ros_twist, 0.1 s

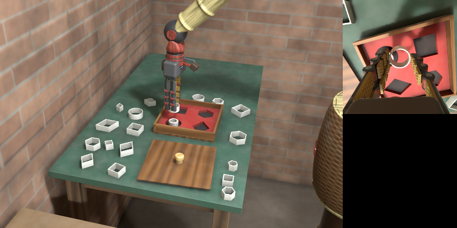R 730 -19 889, 0 -1 -100, -10 -100 1, 43. Base. Camera 269 1236 1601, 30 -81 -50, -93 -36 2

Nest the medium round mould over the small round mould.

twist: {linear: {x: -0.033, y: 0.097, z: -0.027}, angular: {x: 0.02, y: -0.01, z: 0.25}}
gripper: {position: 0.037}
cmd_vel: {linear: {x: 0.000, y: 0.000}, angular: {z: 0.00}}
